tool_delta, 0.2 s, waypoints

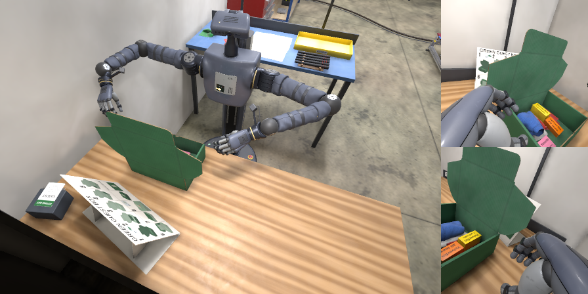R -507 750 858, 31 91 -27, -5 -27 -96, 44, tips 15 18 124, 21 76 125, 4 77 125, -13 77 122, -28 80 109. L 13 720 645, -70 60 39, 58 16 80, 42, tips 15 -20 124, 21 -76 125, 4 -77 125, -13 -78 122, -28 -80 109. Base. Camera 962, 2 76 65, 100 -2 0

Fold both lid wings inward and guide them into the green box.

R498516498496507513502t500499500i500501500m500499500r500500500l500500500 L495488495509499491503t500503500i500500500m500501500r500500500l500500500 B500500500
